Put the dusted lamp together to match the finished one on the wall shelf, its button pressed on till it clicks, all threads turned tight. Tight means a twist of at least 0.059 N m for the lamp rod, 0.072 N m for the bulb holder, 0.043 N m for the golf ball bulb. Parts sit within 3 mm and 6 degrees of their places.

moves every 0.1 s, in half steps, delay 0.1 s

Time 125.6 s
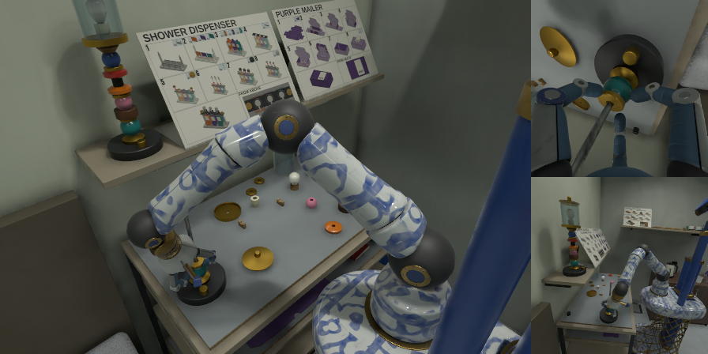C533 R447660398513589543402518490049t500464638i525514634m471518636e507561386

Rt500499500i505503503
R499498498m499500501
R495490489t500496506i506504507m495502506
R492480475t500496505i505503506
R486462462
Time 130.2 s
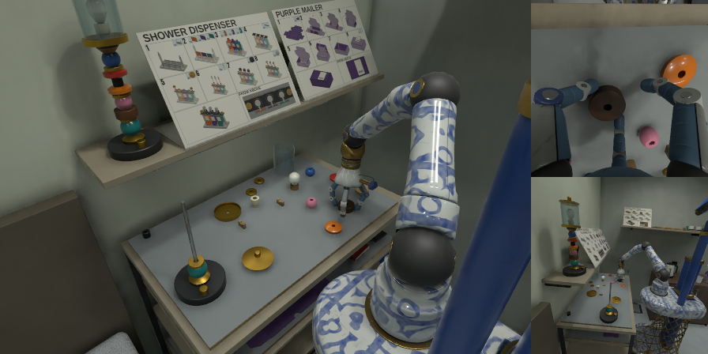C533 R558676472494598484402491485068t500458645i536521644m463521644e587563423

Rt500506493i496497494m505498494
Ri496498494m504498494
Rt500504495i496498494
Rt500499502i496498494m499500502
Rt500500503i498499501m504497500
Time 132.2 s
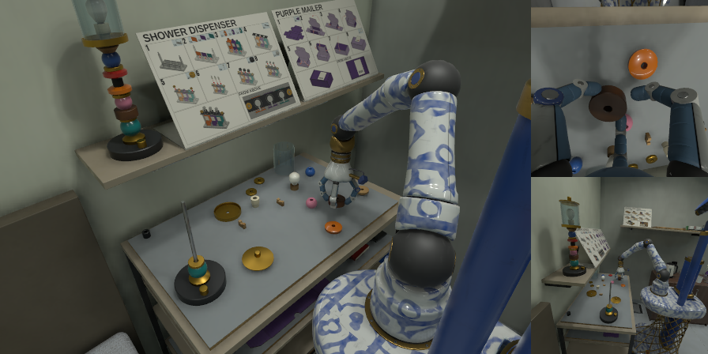C533 R546664464495599486401493485049t500463639i523513634m470520638e581554416

R404436441502500499500
R404436441
R404438441500500500500
R404438441502500499500
R404436441
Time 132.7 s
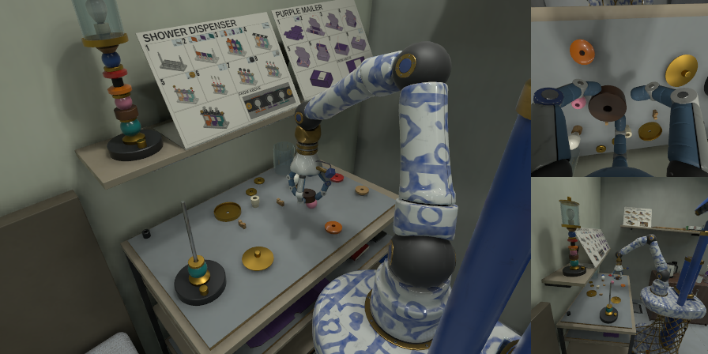C533 R520647449497599488401495485050t500463639i523513634m470519638e568543403

R402438443502500499500
R403438444
R404438441502500499500e469496488
R404436441
R405436443500498500500
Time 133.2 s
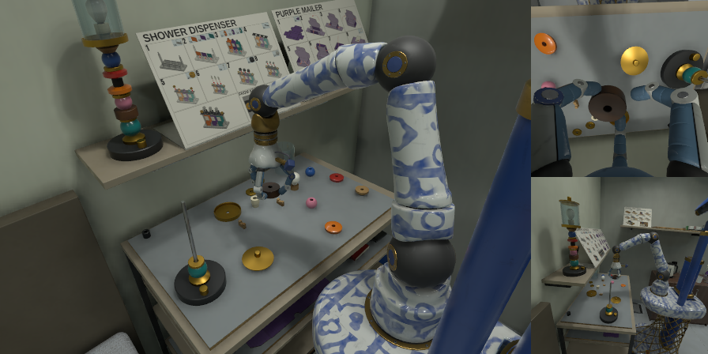C533 R493629433499600491401497485050t500463639i523513634m470519638e557540396

R406438445503498501500
R405438443
R404438441502500499500
R404442441
R404450441502500499500
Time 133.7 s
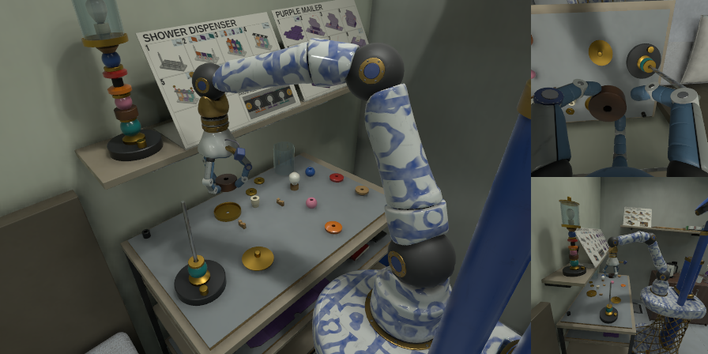C533 R466612417500600493401499484050t500463639i523513634m470519638e543543396

R415460444
R429474452503500501500
R455494469
R476508484
R490508495
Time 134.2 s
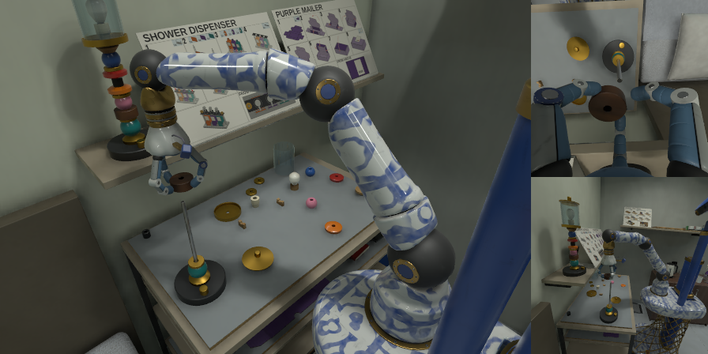C533 R446603403502600495401501484050t500463639i523513634m470519638e525550394

hold
hold
hold
R505502490501500502500
R510504478503500501500
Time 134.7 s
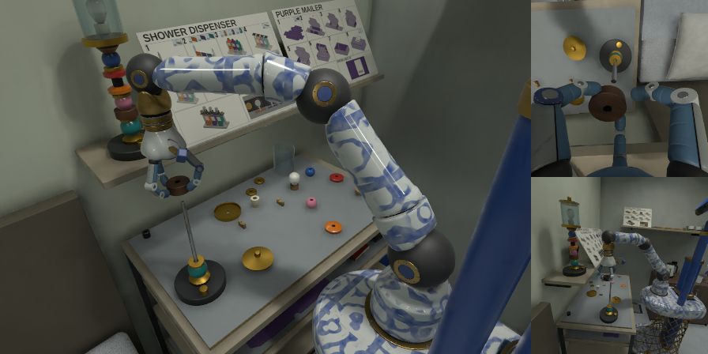C533 R444604402501600495401500484050t500463639i523513634m470519638e524551394

R513506471503500501500
R511508472503500501500
R508512483
R503516493
R500518500
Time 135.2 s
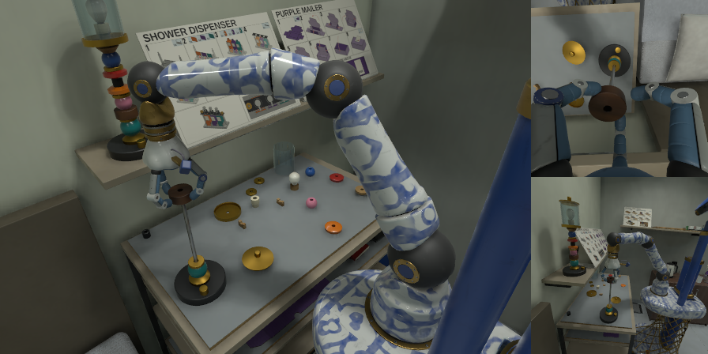C533 R447606396500600497401500484050t500463639i523513634m470519638e528547391

R501518502e501504509
R502522499504500500500e500504507
R500530500508500498500e495502499
R499540498517500494500e486502488
R499548498527500491500
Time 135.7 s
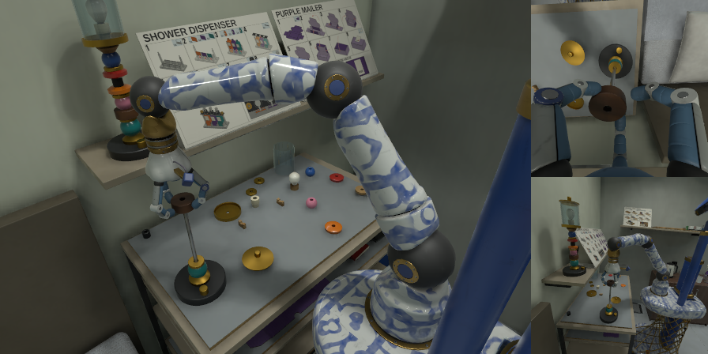C533 R447613396501600500401501484050t500463639i523513634m470519638e527548392

R501552497535500488500
R499558498539500488500
R499570498538500489500
R500580500532500490500
R500586500519500493500
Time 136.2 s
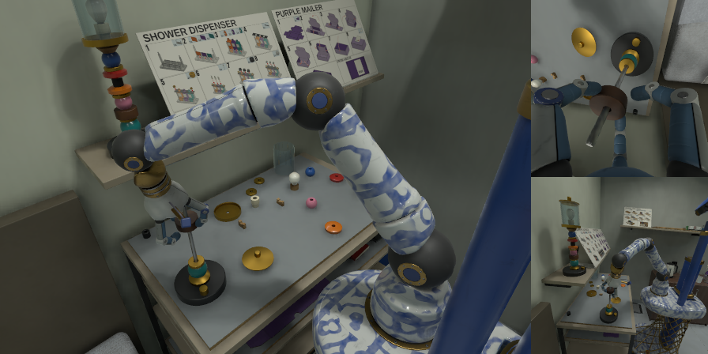C533 R447629397512594531402517487050t500463639i523513634m470519638e518551385

R500588500
R500584500
R502572499e481524514
R502552499
R501534502t500506497m504494498
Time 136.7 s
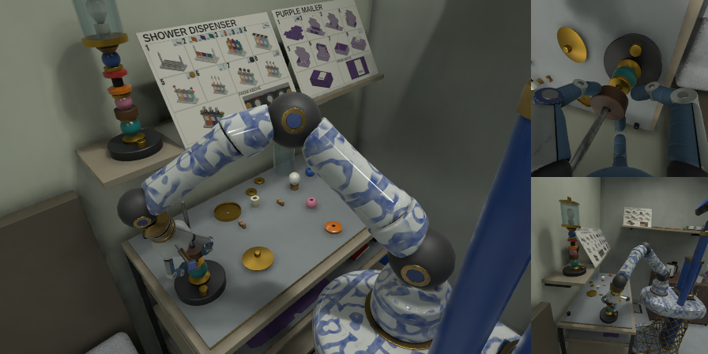C533 R447652397516591539403521489050t500463639i523513634m470519638e509559386

R500516500t500502500m501498500
Rt500499501m500500501
Rt500498502i501501500m499500502
Rt500499502i502501500m499500503
Rt500498503i503502500m498501504
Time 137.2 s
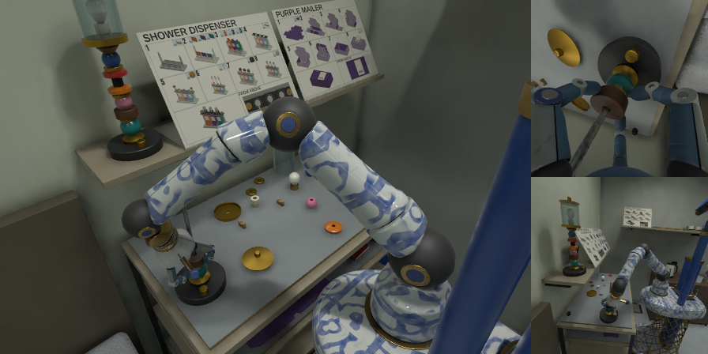C533 R447656397515591539403521489052t500462640i523513634m468520639e508560387

Rt500496505i507504501m495502507
Rt500495505i512507509m494502505
Rt500499502i511506510m497501503
Rt500502498i506504507m500499499
Rm502498497
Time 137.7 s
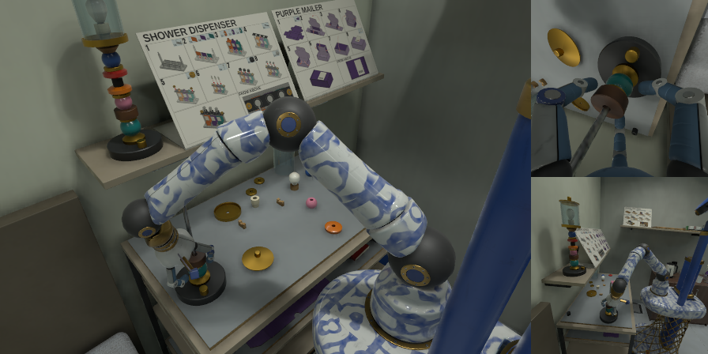C533 R447656397515591538403521489069t500457646i535520642m462523647e508560387

Rt500500498
Rt500499500
hold
hold
R495490489t500505495i496497494m504498494
R490478476t500505494
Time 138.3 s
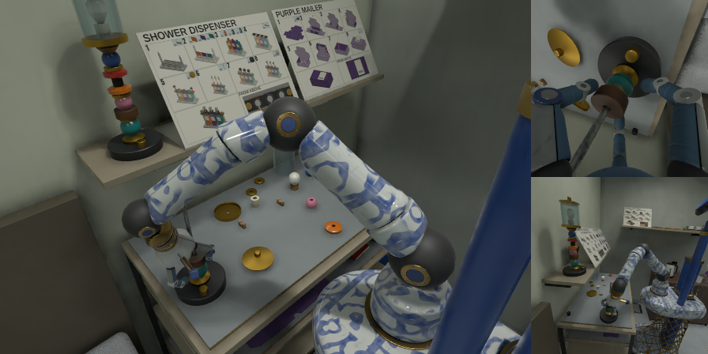C533 R447656397515591538403521489067t500458644i536521644m464521643e508560387

R485460460t500504494i496498494m504498494
R487448452t500502499i499500500m501499500
R502456457499498503500t500502501i496498500m504498500
R525472468499496503500t500499501i498499497m502499497
R560490483498492504500t500502496
